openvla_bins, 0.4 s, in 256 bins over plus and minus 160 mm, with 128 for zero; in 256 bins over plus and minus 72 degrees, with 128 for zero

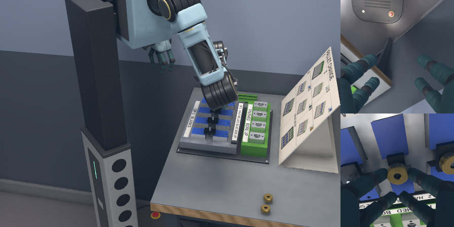R 188 -31 1630, 15 86 49, 42 -51 75, 22, tips 18 -19 131, 19 20 131, -19 10 128, -19 -8 128. L -35 -195 1794, 3 84 55, -58 -43 69, 52, tips 19 34 131, 19 -34 131, -19 -34 131, -19 34 131. Base. Camera 922, -3 -84 -55

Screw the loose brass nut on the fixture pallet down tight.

119 132 124 131 198 173 17 128 128 128 128 128 128 128 128 128 128 128 128 128 128 128 128 128 128 118 128 128 128 128 128 128 128 128 128 128 128 128 128 128 128
